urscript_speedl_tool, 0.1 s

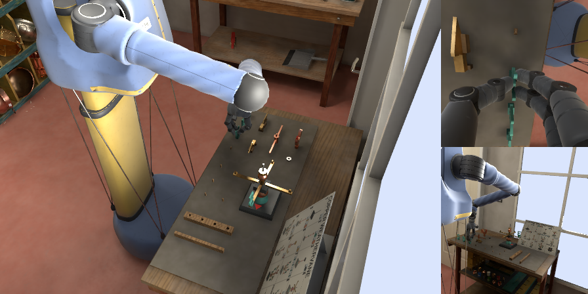R 42 1351 1424, -7 100 3, -92 -7 39, 0, tips 0 -12 176, 15 9 177, -15 9 177. Base. Camera 1413, -2 72 70, 100 3 0

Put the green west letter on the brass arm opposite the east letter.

speedl(in_tool([0.000, 0.000, 0.000, 0.00, 0.00, 0.00]), a=5)
rq_move(254)
set_thumb([0.000, 0.000, 0.000])
set_index([0.000, 0.000, 0.000])
set_middle([0.000, 0.000, 0.000])
set_base([0.000, 0.000, 0.00])
